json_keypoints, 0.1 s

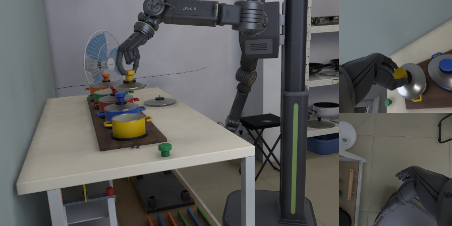R 276 -277 441, 27 73 -63, 10 -67 -73, 81, tips 13 -10 103, 18 89 104, 3 90 105, -11 90 102, -24 88 86. L 420 672 1061, -1 1 -100, -65 -76 0, 26, tips 24 -20 104, 19 -62 105, 4 -56 104, -9 -36 47, -18 -35 43. Base. Camera 15 1654 1177, 27 -93 -24, -96 -27 -6
{"right": {"points": [244.2, -364.0, 516.6, 271.3, -243.0, 477.4, 281.0, -310.8, 403.8], "thumb": [12.5, -10.4, 103.3], "index": [17.7, 89.0, 104.3], "middle": [3.3, 89.7, 105.3], "ring": [-10.5, 89.9, 102.2], "little": [-23.7, 87.9, 85.7]}, "left": {"points": [420.7, 671.4, 1180.6, 405.1, 654.5, 1060.5, 434.9, 689.7, 1060.6], "thumb": [23.8, -20.2, 104.0], "index": [18.7, -61.5, 105.4], "middle": [4.4, -56.4, 104.2], "ring": [-8.9, -36.0, 46.8], "little": [-18.4, -35.4, 43.0]}, "base": [0.0, 0.0, 0.000]}

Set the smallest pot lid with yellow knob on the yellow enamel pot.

{"right": {"points": [243.7, -363.8, 517.0, 271.0, -242.8, 477.6, 280.8, -310.8, 404.1], "index": [17.8, 89.0, 104.3], "ring": [-10.6, 89.9, 102.2]}, "left": {"points": [420.2, 672.7, 1180.3, 409.4, 661.1, 1060.4, 429.6, 685.1, 1060.3], "thumb": [21.6, -43.6, 96.6], "index": [17.7, -47.1, 101.6], "middle": [4.7, -46.8, 100.3], "ring": [-8.6, -35.8, 46.8], "little": [-18.0, -35.0, 43.0]}, "base": [7.9, -16.1, 0.027]}
